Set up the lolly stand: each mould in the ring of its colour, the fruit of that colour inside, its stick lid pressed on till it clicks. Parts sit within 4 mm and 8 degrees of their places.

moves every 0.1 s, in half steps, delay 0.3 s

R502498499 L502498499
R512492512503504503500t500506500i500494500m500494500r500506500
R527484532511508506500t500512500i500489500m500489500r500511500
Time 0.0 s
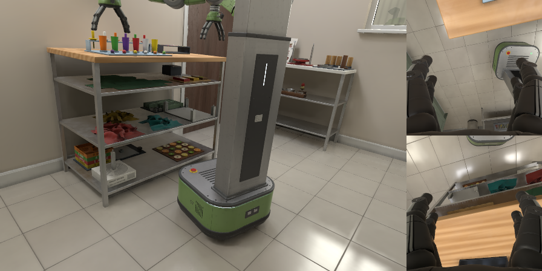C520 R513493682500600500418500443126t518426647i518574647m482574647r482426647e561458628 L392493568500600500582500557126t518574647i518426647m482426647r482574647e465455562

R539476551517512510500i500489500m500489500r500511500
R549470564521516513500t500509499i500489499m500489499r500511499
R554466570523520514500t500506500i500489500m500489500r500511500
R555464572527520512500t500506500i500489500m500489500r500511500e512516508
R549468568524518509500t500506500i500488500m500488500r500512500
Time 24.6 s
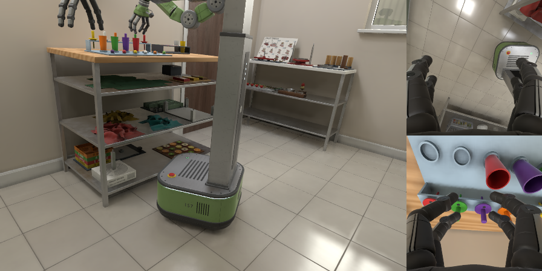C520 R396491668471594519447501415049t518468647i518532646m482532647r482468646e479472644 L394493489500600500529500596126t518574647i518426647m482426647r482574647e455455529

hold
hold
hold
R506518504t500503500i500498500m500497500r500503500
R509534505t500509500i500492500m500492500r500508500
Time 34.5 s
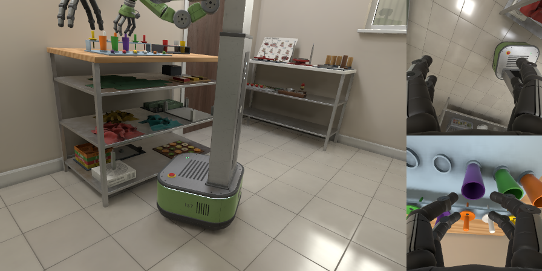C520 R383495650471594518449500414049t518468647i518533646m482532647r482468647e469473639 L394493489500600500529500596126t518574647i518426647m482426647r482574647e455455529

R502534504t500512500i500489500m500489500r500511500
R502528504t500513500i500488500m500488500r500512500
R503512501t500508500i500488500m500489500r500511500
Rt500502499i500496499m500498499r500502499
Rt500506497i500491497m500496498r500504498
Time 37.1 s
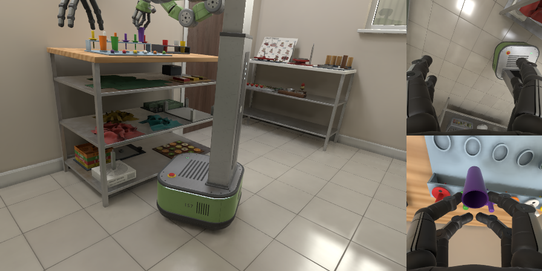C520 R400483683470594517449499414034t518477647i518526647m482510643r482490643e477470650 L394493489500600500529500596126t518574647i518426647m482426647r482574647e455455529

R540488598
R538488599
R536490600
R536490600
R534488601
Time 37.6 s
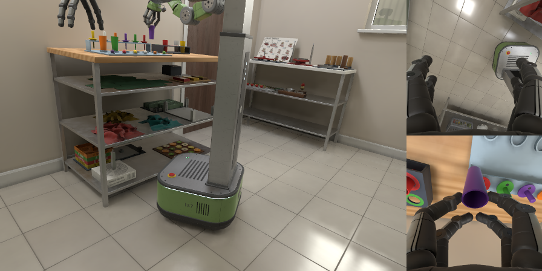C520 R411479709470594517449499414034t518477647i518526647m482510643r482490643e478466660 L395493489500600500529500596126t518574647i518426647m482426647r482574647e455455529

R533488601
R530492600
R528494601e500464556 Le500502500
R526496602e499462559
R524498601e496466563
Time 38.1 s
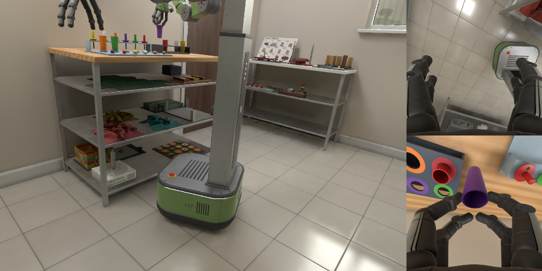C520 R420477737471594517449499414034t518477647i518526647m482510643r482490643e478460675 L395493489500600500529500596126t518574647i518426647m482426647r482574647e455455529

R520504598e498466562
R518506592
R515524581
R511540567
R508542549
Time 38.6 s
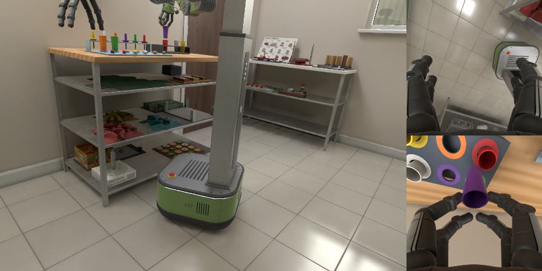C520 R426477764471594516449499414033t518477647i518526647m482510643r482490643e477450692 L395493489500600500529500596126t518574647i518426647m482426647r482574647e455455529

R505534533
R502520514
hold
hold
hold
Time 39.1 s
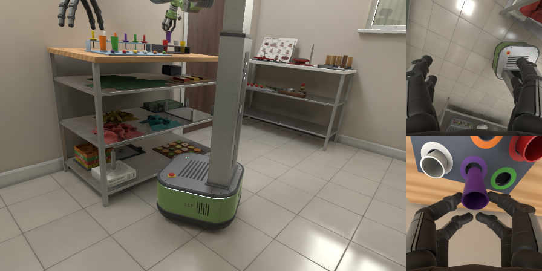C520 R429485781471594516449499414033t518477647i518526647m482510643r482490643e478445702 L395493489500600500529500596126t518574647i518426647m482426647r482574647e455455529

hold
hold
R498498494
hold
R500496496
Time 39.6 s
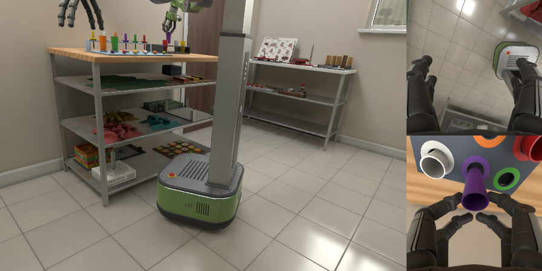C520 R429486782471594517449500414033t518477647i518526647m482510643r482490643e478446702 L395493489500600500529500596126t518574647i518426647m482426647r482574647e455455529

hold
hold
R501518497
R501536497
R501548497
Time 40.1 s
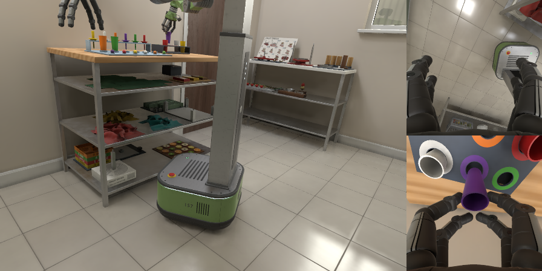C520 R428486781471594517449500414033t518477647i518526647m482510643r482490643e478446702 L395493489500600500529500596126t518574647i518426647m482426647r482574647e455455529

R501550497
R503546497
R503536497
R501518497
hold
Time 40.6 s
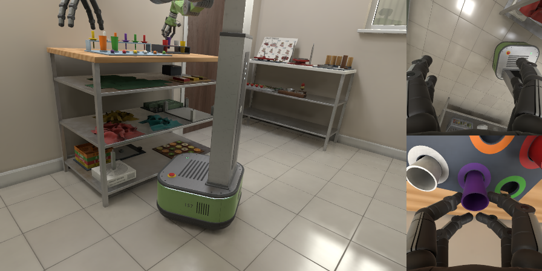C520 R428497781471594517449500414033t518477647i518526647m482510643r482490643e478450701 L395493489500600500529500596126t518574647i518426647m482426647r482574647e455455529

hold
hold
R504500498t500507498i500487496
R504502498t500502499i500496499
Rt500499500i500501500m500501500r500499500
Rt500499500i500502500m500502500r500498500
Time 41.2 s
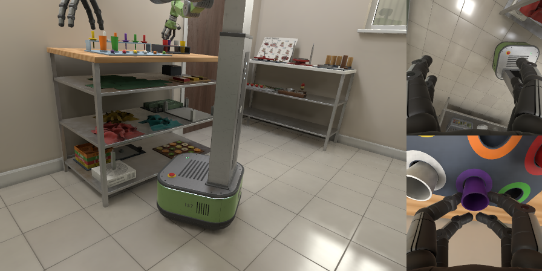C520 R428501781471594517449500414033t518477647i518526647m482510643r482490643e478452700 L395493489500600500529500596126t518574647i518426647m482426647r482574647e455455529

Rt500499500i500502500m500503500r500497500
R501494497t500498500i500502500m500503500r500497500
R501476497t500495500i500505500m500509501r500491501
R501456497t500492500i500508500m500517503r500483503
R497448488t500494500i500505500m500517503r500483503
R490452472i500501499m500513502r500487502
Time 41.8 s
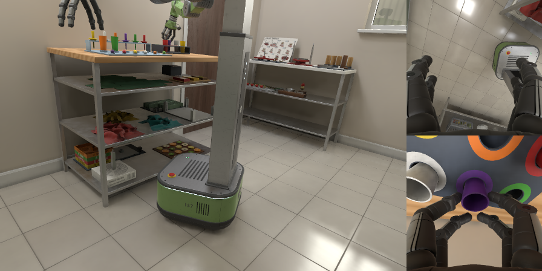C520 R429501781471594517449500414038t518475647i518529647m482512643r482488643e479452700 L395493489500600500529500596126t518574647i518426647m482426647r482574647e455455529

R478464444m500507501r500493501
R470478419i500498500
R464488405
R461494399
R460496397m500501500
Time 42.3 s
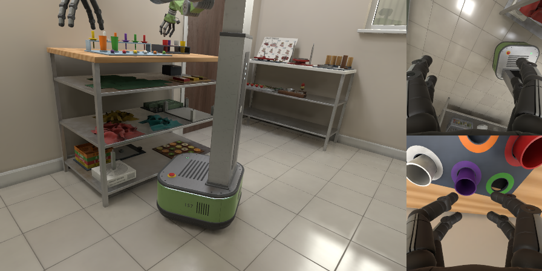C520 R425490773470594518449500414049t518467647i518533646m482531646r482469646e477454694 L395493489500600500529500596126t518574647i518426647m482426647r482574647e455455529

R461498399
R461498399
R461498399
R460496397
R461496399
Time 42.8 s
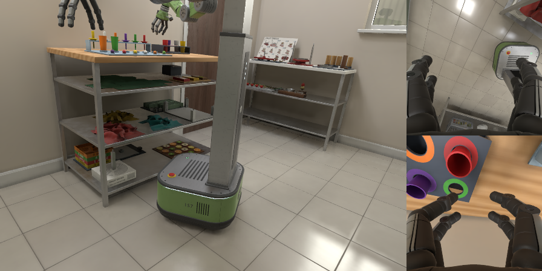C520 R416489749471594518449500414049t518467647i518532647m482532646r482468646e476461681 L395493489500600500529500596126t518574647i518426647m482426647r482574647e455455529

R461498399
R459498400
R459498400
R462500401
R462500401
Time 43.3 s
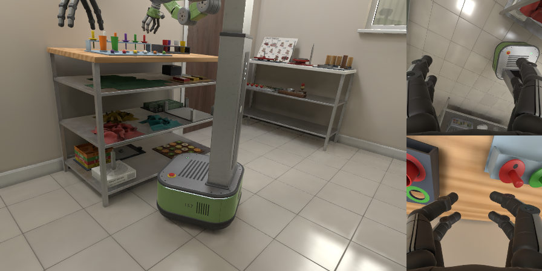C520 R404488719471594518449500414049t518467647i518532647m482532646r482468646e474467664 L394493489500600500529500596126t518574647i518426647m482426647r482574647e455455529

R462498401
R462500401
R462500401
R463502403
R463504403
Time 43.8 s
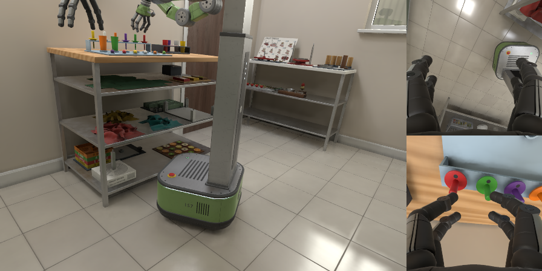C520 R394488695471594518449500414049t518467647i518532647m482532646r482468646e472469655 L394493489500600500529500596126t518574647i518426647m482426647r482574647e455455529

R462506401
R462506401e479494466
R463506403e476490465
R464506405e472492466
R464506406e473492463
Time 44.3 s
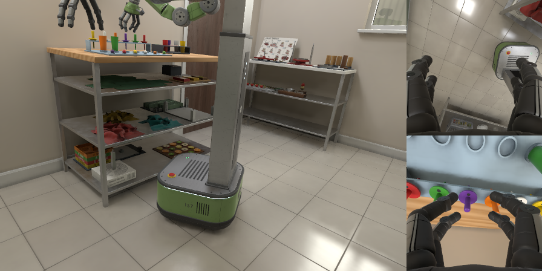C520 R383489668471594518449501414049t518467647i518532647m482532646r482468646e467469645 L394493489500600500529500596126t518574647i518426647m482426647r482574647e455455529

R467510414
R477518436
R488522462
R496516485
hold
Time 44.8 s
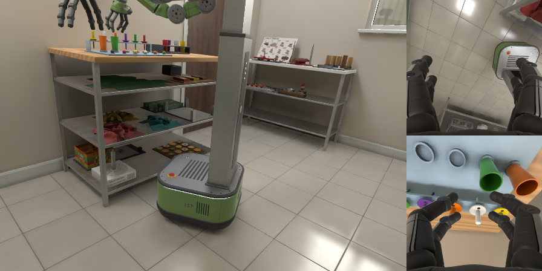C520 R372492640471594518449501414049t518467647i518532647m482532646r482468646e459467634 L394493488500600500529500596126t518574647i518426647m482426647r482574647e455455529

hold
hold
hold
R503498501
R503498503
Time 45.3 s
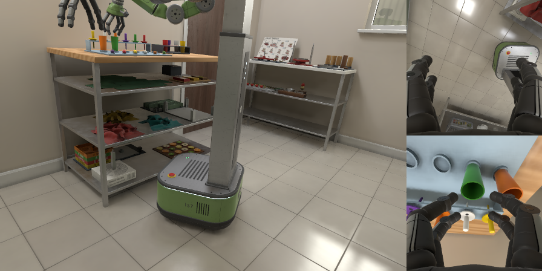C520 R371495637471594518449500414049t518467647i518532647m482532646r482468646e459467633 L394493489500600500529500596126t518574647i518426647m482426647r482574647e455455529

R504498505
hold
hold
hold
R503518503t500507499i500494499m500495500r500505500
R503534503t500512499i500488499m500489500r500511500
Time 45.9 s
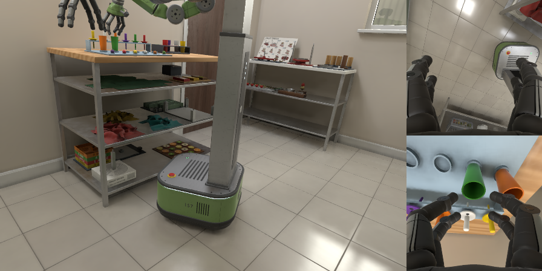C520 R371495637471594517449500414049t518467647i518532647m482532646r482468646e460468633 L394493489500600500529500596126t518574647i518426647m482426647r482574647e455455529

R503530503t500513500i500488500m500489501r500511501
R503514501t500510500i500489500m500489500r500511500
Rt500502499i500496499m500499499r500501499
Rt500504497i500490496m500496497r500504497
Rt500507496i500485494m500494496r500506496
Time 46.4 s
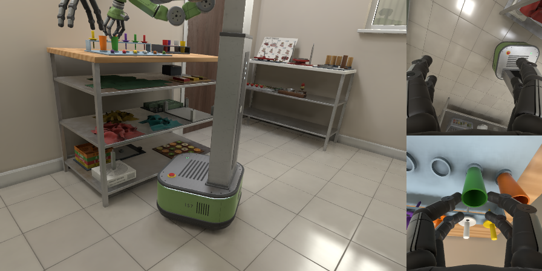C520 R371500637471594518449500414035t518475647i518527647m482524647r482476647e461470634 L394493489500600500529500596126t518574647i518426647m482426647r482574647e455455529

Rt500509497i500487496
Rt500512497i500486496m500493498r500507498
Ri500487497
Ri500486497
hold
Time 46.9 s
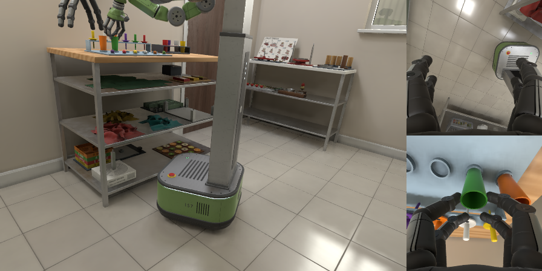C520 R371500637471594517449500414034t518475646i518525646m482516643r482485643e461470634 L394493489500600500529500596126t518574647i518426647m482426647r482574647e455455529

R503496501
R503480503
R503460507
R510452528
R520452552
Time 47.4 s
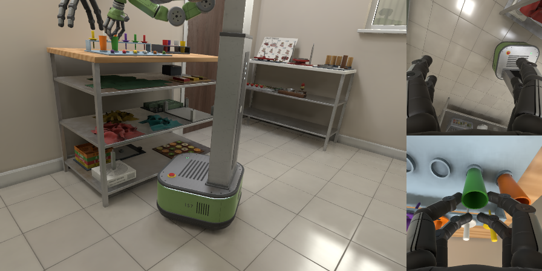C520 R371500637471594517449500414034t518477646i518526647m482512642r482489642e461470634 L394493489500600500529500596126t518574647i518426647m482426647r482574647e455455529

R528452575
R532450591
R533448597
R533450597
R534450599
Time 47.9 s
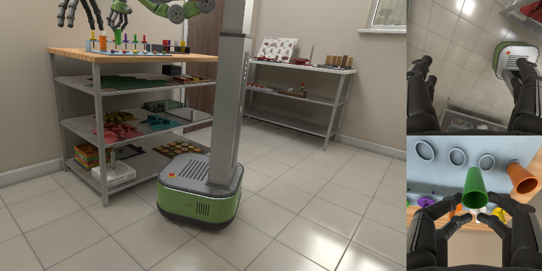C520 R375489647470594517449500414034t518477646i518526647m482512642r482489642e461467638 L394493488500600500529500596126t518574647i518426647m482426647r482574647e455455529

R533450597
R534456594
R534464594
R536480600
R537492606t500509497i500484495
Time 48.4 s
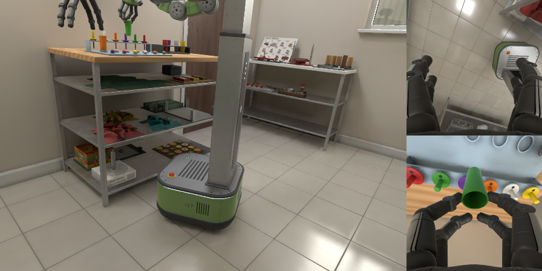C520 R383474676470594517449499414034t518477646i518526647m482512642r482489642e463459651 L394493489500600500529500596126t518574647i518426647m482426647r482574647e455455529

R538498608
R538498608
R539500605
R539502605e508488549
R536512604e508492549
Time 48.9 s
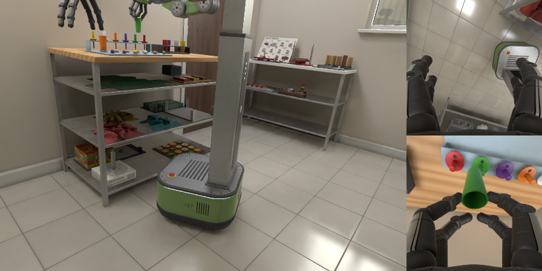C520 R392471701470594517449500414034t518476646i518526647m482512642r482489642e465457661 L394493489500600500529500596126t518574647i518426647m482426647r482574647e455455529

R535520602e510496548
R537528602
R537528602
R537528602
R535528602
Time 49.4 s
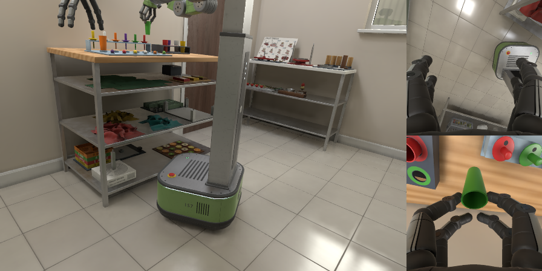C520 R401473729471594517449499414034t518476646i518526646m482512642r482489642e467455674 L395493489500600500529500596126t518574647i518426647m482426647r482574647e455455529

R534526601
R533526592
R525526570
R516526543
R508516518
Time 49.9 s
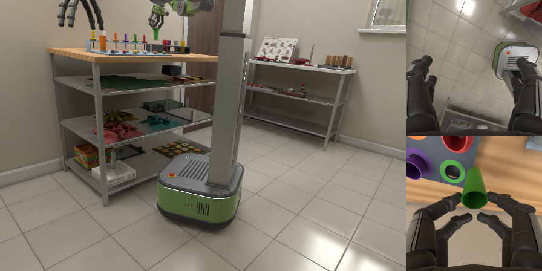C520 R410481757471594516449499414034t518476646i518526646m482512642r482489642e470452689 L395493489500600500529500596126t518574647i518426647m482426647r482574647e455455529

hold
hold
hold
hold
hold
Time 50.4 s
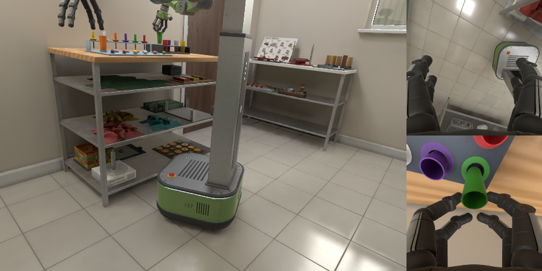C520 R414487768471594517449500414034t518476646i518526646m482512642r482489642e471450695 L395493489500600500529500596126t518574647i518426647m482426647r482574647e455455529

R499498498
R498498496
hold
hold
hold
R504514498
